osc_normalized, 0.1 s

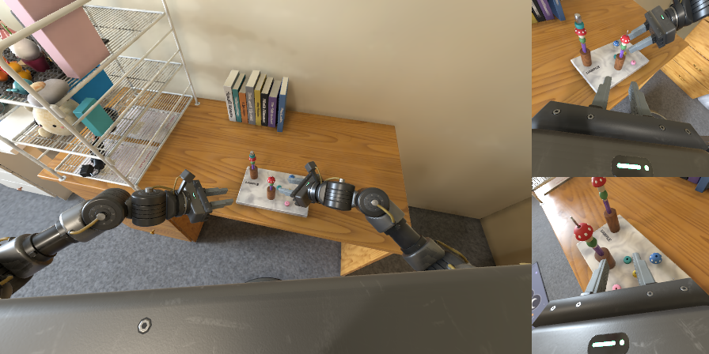R 489 -100 835, 55 59 -60, 73 -68 0, 42. L 420 99 906, 36 -76 -53, -90 -43 0, 32. Camera 120 -4 1469, 54 -3 -84, -6 -100 0

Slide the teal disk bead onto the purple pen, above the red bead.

[0.021, 0.003, -0.044, 0.009, -0.004, 0.009, 0.23, 0.000, 0.000, 0.000, 0.000, 0.000, 0.000, 0.42]
